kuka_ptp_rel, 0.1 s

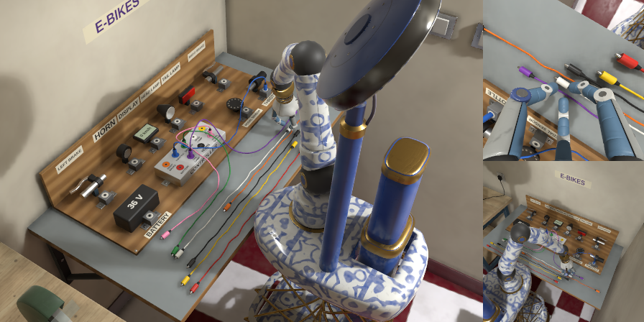R joints 36 18 -7 125 -21 29 -114, 327 -315 50, -1 -27 -96, 3 96 -27, 21, tips 0 -18 147, 16 9 147, -16 9 147. Torso joints 505. Base. Camera -337 1016 1387, 38 -58 -72, -84 -54 -1

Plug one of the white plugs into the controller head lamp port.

PTP_REL {A1 1.68, A2 0.91, A3 1.71, A4 0.10, A5 -1.82, A6 -0.86, A7 1.70}
GRIP(21.3)
